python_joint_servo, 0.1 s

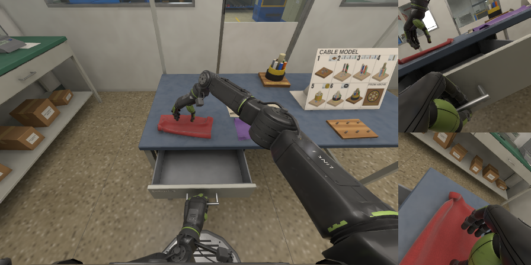R joints 79 -3 -75 31 101 -64 -54, 613 70 849, 0 1 -100, 17 99 1, 55, tips 15 12 125, 21 82 126, 4 82 126, -13 83 122, -28 84 109. L joints -3 24 -74 119 -55 -66 88, 273 -29 700, 40 -31 -87, -91 0 -42, 0, tips 15 -43 122, 18 -56 126, 4 -52 123, -12 -49 121, -29 -57 109. Torso joints 353. Base. Head 0 48. Camera 102 0 1320, 67 0 -74, 0 -100 0
right.servo_j([1.385, -0.057, -1.308, 0.544, 1.755, -1.122, -0.943])
right.gripper.move(0.055)
right.move_thumb(0.015, 0.012, 0.125)
right.move_index(0.021, 0.082, 0.126)
right.move_middle(0.004, 0.082, 0.126)
right.move_ring(-0.013, 0.083, 0.122)
right.move_little(-0.028, 0.084, 0.109)
left.servo_j([-0.057, 0.414, -1.296, 2.085, -0.964, -1.157, 1.543])
left.gripper.move(0.000)
left.move_thumb(0.015, -0.043, 0.122)
left.move_index(0.018, -0.056, 0.126)
left.move_middle(0.004, -0.052, 0.123)
left.move_ring(-0.012, -0.049, 0.121)
left.move_little(-0.029, -0.057, 0.109)
torso.move(0.353)
base.move(0.000, 0.000, 0.000)
head.move(0.001, 0.837)

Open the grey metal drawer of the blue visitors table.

right.servo_j([1.385, -0.055, -1.309, 0.548, 1.754, -1.121, -0.941])
right.gripper.move(0.054)
right.move_middle(0.004, 0.081, 0.126)
left.servo_j([-0.090, 0.417, -1.313, 2.106, -1.005, -1.174, 1.541])
left.move_thumb(0.019, -0.068, 0.109)
left.move_index(0.020, -0.036, 0.117)
left.move_middle(0.005, -0.047, 0.121)
left.move_ring(-0.012, -0.047, 0.120)
left.move_little(-0.028, -0.055, 0.108)
